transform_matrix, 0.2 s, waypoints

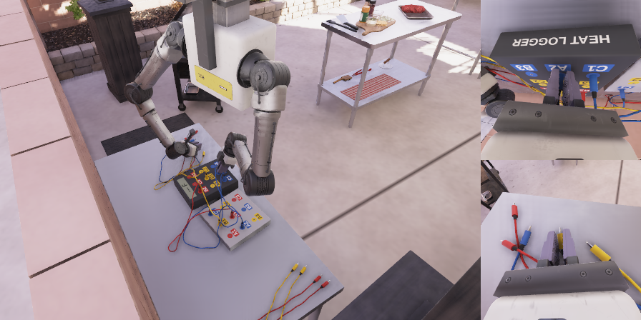R 11 -274 22, -88 -14 -45, -16 99 0, 11. L 72 -12 72, 39 -22 -89, 48 88 0, 11. Base. Camera 768 846 1163, -50 -53 -68, -71 70 -2
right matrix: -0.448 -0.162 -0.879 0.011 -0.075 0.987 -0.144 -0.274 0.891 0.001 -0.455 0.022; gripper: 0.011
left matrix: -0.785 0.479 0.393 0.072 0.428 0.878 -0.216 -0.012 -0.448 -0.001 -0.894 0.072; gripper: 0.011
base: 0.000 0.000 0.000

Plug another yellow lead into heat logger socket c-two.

right matrix: -0.453 -0.165 -0.876 0.009 -0.078 0.986 -0.145 -0.274 0.888 0.002 -0.460 0.020; gripper: 0.000
left matrix: -0.779 0.487 0.395 0.073 0.434 0.874 -0.219 -0.011 -0.452 0.001 -0.892 0.073; gripper: 0.000
